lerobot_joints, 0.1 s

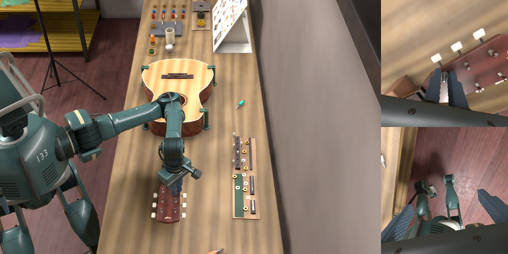R joints 155 34 -111 99 -36 101 -119, 324 -140 1132, 0 0 -100, 0 -100 0, 110. L joints 120 91 -103 118 -83 105 45, 327 422 901, 0 1 -100, 28 -96 -1, 13. Torso joints 250. Base. Camera 1218 15 2132, -64 34 -69, 48 88 -2
{"right_j1.pos": 154.8, "right_j2.pos": 34.1, "right_j3.pos": -110.8, "right_j4.pos": 99.1, "right_j5.pos": -36.1, "right_j6.pos": 101.5, "right_j7.pos": -119.5, "right_grip.pos": 100, "left_j1.pos": 120.3, "left_j2.pos": 91.2, "left_j3.pos": -103.3, "left_j4.pos": 118.5, "left_j5.pos": -82.7, "left_j6.pos": 105.5, "left_j7.pos": 44.8, "left_grip.pos": 12, "t1.pos": 250.0, "forward.pos": 0.0, "left.pos": 0.0, "turn_left.pos": 0.0}

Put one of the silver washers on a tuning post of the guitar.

{"right_j1.pos": 154.8, "right_j2.pos": 34.1, "right_j3.pos": -110.8, "right_j4.pos": 99.1, "right_j5.pos": -36.1, "right_j6.pos": 101.5, "right_j7.pos": -119.5, "right_grip.pos": 100, "left_j1.pos": 120.2, "left_j2.pos": 91.2, "left_j3.pos": -103.2, "left_j4.pos": 118.5, "left_j5.pos": -82.7, "left_j6.pos": 105.5, "left_j7.pos": 44.8, "left_grip.pos": 21, "t1.pos": 250.0, "forward.pos": -0.1, "left.pos": 0.0, "turn_left.pos": 0.0}
